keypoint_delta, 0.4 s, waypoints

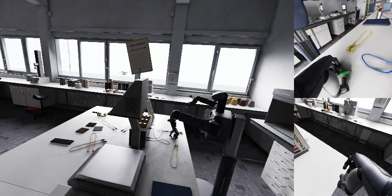R 594 538 1652, -46 88 -14, -12 10 99, 7, tips 18 32 107, 18 63 108, 7 44 74, -10 40 66, -22 39 60. L 341 765 1222, -37 88 -30, -64 0 77, 11, tips 18 -28 106, 18 -65 107, 6 -44 74, -10 -40 66, -21 -39 59. Base. Camera 761, 2 25 97, 100 -7 0

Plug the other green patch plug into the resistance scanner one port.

R500500500500500495499500504t500500500i500500500m500500500r500500500l500500500 L500501500503499495496499504t500496501i500504501m500500499r500500500l501500500 B500500499
